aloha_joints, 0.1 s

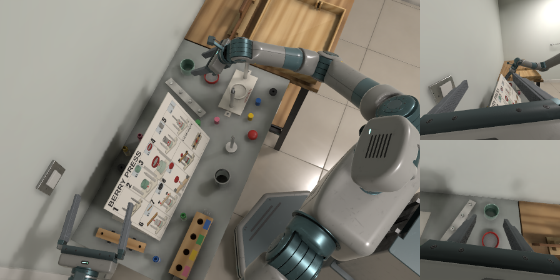R joints 44 27 -42 102 -149 83 31, 743 -162 98, 59 14 -79, 23 -97 0, 77. L joints 9 52 35 104 -57 78 -43, 522 450 406, 54 -84 -7, -84 -54 -2, 128. Torso joints 749. Base. Camera 176 431 1434, 23 -27 -93, -75 -66 0
[0.160, 0.910, 0.605, 1.823, -0.997, 1.361, -0.757, 1.00, 0.770, 0.476, -0.729, 1.778, -2.596, 1.451, 0.545, 0.60, 0.749, 0.000, 0.000, 0.000]

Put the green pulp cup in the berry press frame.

[0.160, 0.910, 0.606, 1.823, -0.996, 1.361, -0.756, 1.00, 0.772, 0.445, -0.739, 1.681, -2.624, 1.383, 0.529, 0.60, 0.749, 0.000, 0.000, 0.000]
